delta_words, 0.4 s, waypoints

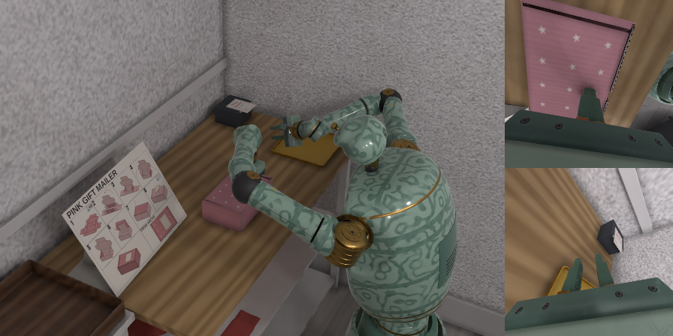R 92 1380 2212, -65 45 61, -10 -84 53, 25. L -10 1387 1862, 0 100 1, 87 1 -49, 0. Base. Camera 2276, 0 57 82, 100 -1 0

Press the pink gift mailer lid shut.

R left 23 down 6 away 96 tipaway 12 ccw 9 tipleft 2 L down 3 tipaway 0 open 1 B500500500
